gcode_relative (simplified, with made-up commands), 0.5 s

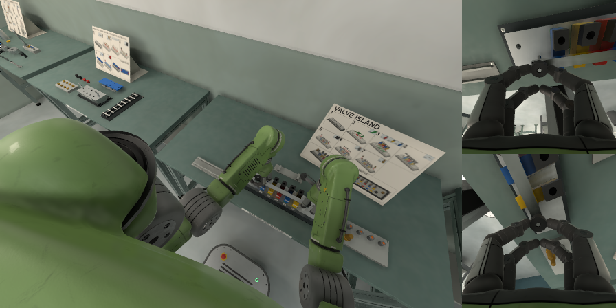R 449 -127 99, -4 -10 -99, 94 -34 0, 22, tips 19 -20 147, 18 19 146, -18 9 143, -18 -6 142. L 436 116 99, -11 2 -99, -18 -98 0, 22, tips 18 19 147, 18 -19 146, -18 -7 143, -18 9 143. Base. Camera 95 37 777, 49 30 -82, 52 -86 0

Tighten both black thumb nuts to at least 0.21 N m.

T1 G91 G1 X5.9 Y-0.8 Z4.3 A0.0 B0.2 C19.5 S28.1
T1 M100 (thumb) 0.0 -12.5 3.6
T1 M100 (index) 0.0 14.6 4.4
T1 M100 (middle) 0.0 3.3 0.7
T1 M100 (ring) 0.0 -1.4 0.2
T2 G91 G1 X0.3 Y-6.2 Z4.4 A0.0 B0.2 C19.9 S27.9
T2 M100 (thumb) 0.1 11.6 3.5
T2 M100 (index) 0.0 -13.3 3.7
T2 M100 (middle) 0.0 -2.3 -0.1
T2 M100 (ring) 0.0 2.3 -0.1
